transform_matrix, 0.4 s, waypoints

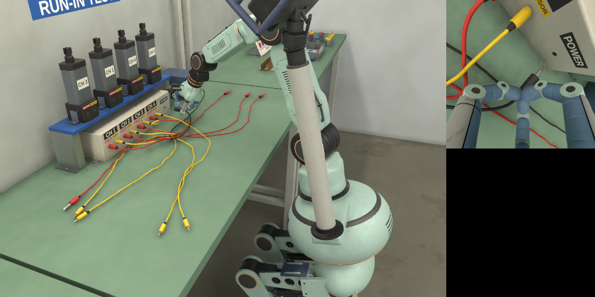R 541 -138 40, 49 -10 -87, 27 -93 26, 1, tips 0 -7 133, 9 4 127, -5 7 133. Base. Camera -189 1077 631, 36 -80 -48, -92 -40 -3
matrix: 0.829 0.274 0.488 0.541 0.363 -0.927 -0.096 -0.138 0.426 0.256 -0.868 0.040; gripper: 0.001; thumb: 0.000 -0.007 0.133; index: 0.009 0.004 0.127; middle: -0.005 0.007 0.133
base: 0.000 0.000 0.000

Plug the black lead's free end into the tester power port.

matrix: 0.820 0.278 0.501 0.546 0.370 -0.924 -0.092 -0.139 0.437 0.261 -0.861 0.039; gripper: 0.000; thumb: 0.000 0.003 0.125; index: 0.005 0.003 0.125; middle: 0.008 -0.005 0.121
